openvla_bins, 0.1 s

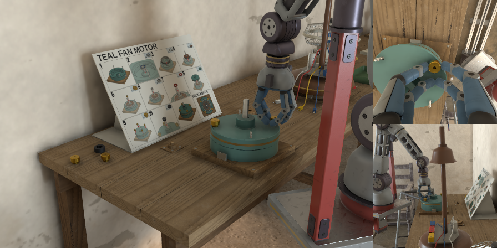R 235 -13 1149, 0 93 38, 83 21 -52, 22, tips 18 -19 147, 18 19 147, -18 7 144, -18 -7 144. Base. Camera 530, 0 -93 -38

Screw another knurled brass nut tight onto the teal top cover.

131 128 127 129 88 111 51 128 126 129 128 130 128 128 131 128 128 126 128 128 128 128
